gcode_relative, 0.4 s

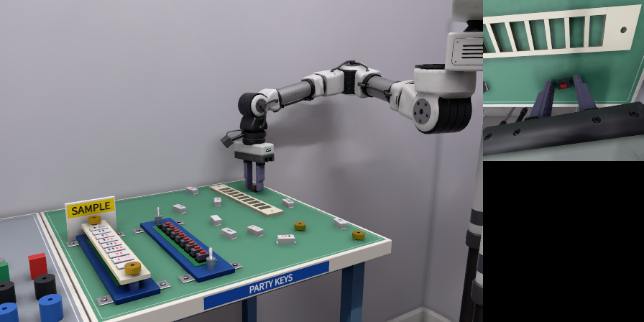R 700 46 839, -2 2 -100, 91 -41 -2, 33. Base. Camera 239 1177 1186, 39 -89 -22, -92 -40 -1

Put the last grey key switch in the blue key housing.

G91 G1 X0.0 Y0.0 Z0.0 A0.0 B0.0 C0.0 S22.3
